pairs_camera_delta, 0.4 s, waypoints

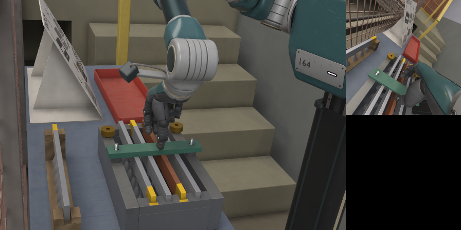R -33 41 891, -10 90 42, -29 -43 85, 47, tips 15 16 125, 23 78 125, 6 78 125, -10 40 66, -21 39 60. Base. Camera 549, 10 -90 -43

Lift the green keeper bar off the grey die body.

position x=-3 y=+15 z=+6 rotation rx=+0.1 ry=-0.2 rz=-0.1 grip=-12 thumb thumb_x=+0 thumb_y=+7 thumb_z=+0 index index_x=+0 index_y=-7 index_z=+0 middle middle_x=+0 middle_y=-7 middle_z=+0 ring ring_x=+0 ring_y=+1 ring_z=-1 little little_x=+0 little_y=+0 little_z=+0 | base forward=+0 left=-1 turn_left=+0.0
